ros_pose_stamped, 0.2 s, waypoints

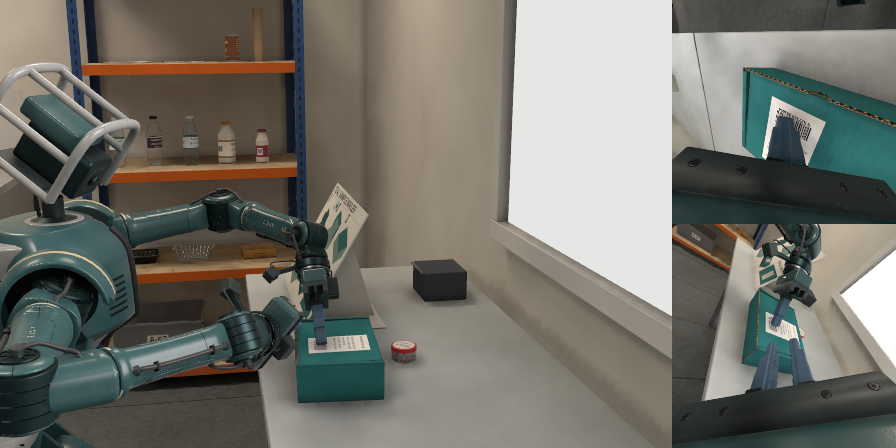R 412 -222 963, 49 82 -29, 63 -10 77, 16. L 494 -76 885, -2 -60 -80, 18 79 -59, 0. Base. Camera 225 -1407 1414, 22 95 -22, 97 -22 -1
right_pose: {position: {x: 0.4124, y: -0.2223, z: 0.9634}, orientation: {x: -0.441, y: -0.672, z: -0.594, w: 0.028}}
right_gripper: {position: 0.0163}
left_pose: {position: {x: 0.4942, y: -0.0755, z: 0.8853}, orientation: {x: 0.087, y: 0.945, z: -0.316, w: 0.019}}
left_gripper: {position: 0.0000}
base: {forward: 0.0000, left: 0.0000, turn_left: 0.000}

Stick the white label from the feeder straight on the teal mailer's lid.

right_pose: {position: {x: 0.4133, y: -0.2218, z: 0.9624}, orientation: {x: -0.441, y: -0.672, z: -0.594, w: 0.029}}
right_gripper: {position: 0.0563}
left_pose: {position: {x: 0.4943, y: -0.0756, z: 0.8914}, orientation: {x: 0.088, y: 0.947, z: -0.310, w: 0.017}}
left_gripper: {position: 0.0001}
base: {forward: 0.0002, left: 0.0002, turn_left: 0.000}
